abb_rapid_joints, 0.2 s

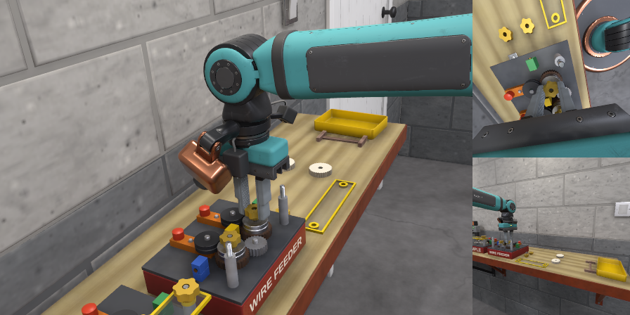R joints 5 -21 116 0 84 -85, 442 -30 980, 0 0 -100, -99 17 0, 26. Camera 177 508 1350, 43 -80 -42, -90 -43 -9
MoveAbsJ [4.6,-20.8,116.3,0.1,84.5,-84.7], vmax, fine, tool0;
g_MoveTo 26.0;

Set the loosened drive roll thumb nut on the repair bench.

MoveAbsJ [4.7,-20.8,115.9,0.1,84.9,-118.3], vmax, fine, tool0;
g_MoveTo 0.0;
